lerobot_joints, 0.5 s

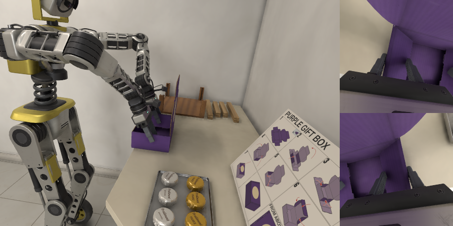R joints 95 22 -126 101 54 -54 -82, 499 -87 897, 47 2 -88, 0 -100 -2, 54. L joints 96 25 -127 103 52 -53 -82, 499 106 897, 48 -2 -88, 1 -100 2, 51. Torso joints 474. Base. Camera 617 -885 1311, -7 93 -35, 99 11 10
{"right_j1.pos": 95.4, "right_j2.pos": 21.9, "right_j3.pos": -126.0, "right_j4.pos": 100.8, "right_j5.pos": 54.0, "right_j6.pos": -53.5, "right_j7.pos": -81.6, "right_grip.pos": 49, "left_j1.pos": 95.7, "left_j2.pos": 25.2, "left_j3.pos": -126.7, "left_j4.pos": 102.6, "left_j5.pos": 52.5, "left_j6.pos": -52.9, "left_j7.pos": -82.0, "left_grip.pos": 46, "t1.pos": 474.2, "forward.pos": 0.0, "left.pos": 0.0, "turn_left.pos": 0.0}

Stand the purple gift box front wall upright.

{"right_j1.pos": 92.0, "right_j2.pos": 19.9, "right_j3.pos": -126.4, "right_j4.pos": 97.8, "right_j5.pos": 52.9, "right_j6.pos": -56.9, "right_j7.pos": -83.3, "right_grip.pos": 33, "left_j1.pos": 91.5, "left_j2.pos": 23.8, "left_j3.pos": -125.9, "left_j4.pos": 99.4, "left_j5.pos": 50.8, "left_j6.pos": -56.6, "left_j7.pos": -84.8, "left_grip.pos": 33, "t1.pos": 472.4, "forward.pos": 0.0, "left.pos": 0.0, "turn_left.pos": 0.0}
